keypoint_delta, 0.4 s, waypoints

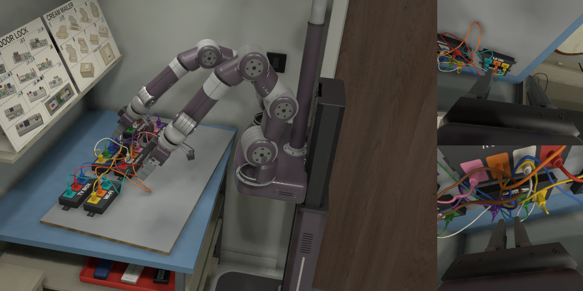R -344 940 1653, -56 81 16, -28 -1 -96, 20. L -188 869 1299, -57 82 5, -10 0 -100, 70. Base. Camera 1074, 3 51 86, 100 -6 0

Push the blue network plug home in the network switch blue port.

R488515504 L500500500500500500500500500 B500500500
